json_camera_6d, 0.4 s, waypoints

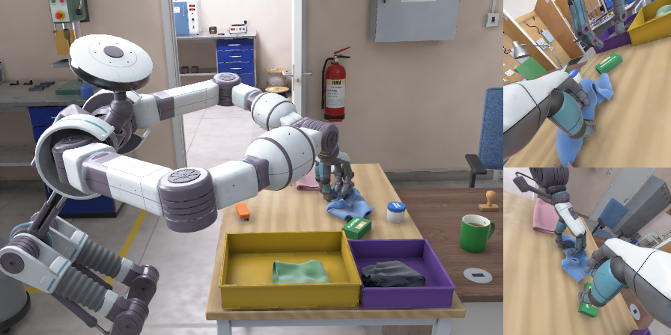R 255 73 1508, 7 91 40, 64 -35 69, 43, tips 21 27 153, 29 90 155, 6 89 155. L 285 96 1709, 17 96 24, -71 -6 70, 42, tips 22 -27 153, 30 -89 155, 6 -90 155. Base. Camera 757, -3 -93 -37
{"right": {"position": [0.255, 0.073, 1.508], "rotation": [-0.766, -0.209, 0.608, 0.640, -0.347, 0.686], "gripper": 0.043, "thumb": [0.021, 0.027, 0.153], "index": [0.029, 0.090, 0.155], "middle": [0.006, 0.089, 0.155]}, "left": {"position": [0.285, 0.096, 1.709], "rotation": [-0.687, 0.288, -0.667, -0.707, -0.056, 0.705], "gripper": 0.042, "thumb": [0.022, -0.027, 0.153], "index": [0.030, -0.089, 0.155], "middle": [0.006, -0.090, 0.155]}, "base": [0.000, 0.000, 0.000]}

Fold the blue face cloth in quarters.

{"right": {"position": [0.255, 0.073, 1.508], "rotation": [-0.766, -0.209, 0.608, 0.640, -0.347, 0.686], "gripper": 0.043, "thumb": [0.021, 0.027, 0.153], "index": [0.029, 0.090, 0.155], "middle": [0.006, 0.089, 0.154]}, "left": {"position": [0.285, 0.099, 1.710], "rotation": [-0.688, 0.287, -0.667, -0.707, -0.057, 0.705], "gripper": 0.041, "thumb": [0.021, -0.029, 0.153], "index": [0.030, -0.088, 0.155], "middle": [0.006, -0.089, 0.155]}, "base": [0.000, 0.000, 0.000]}
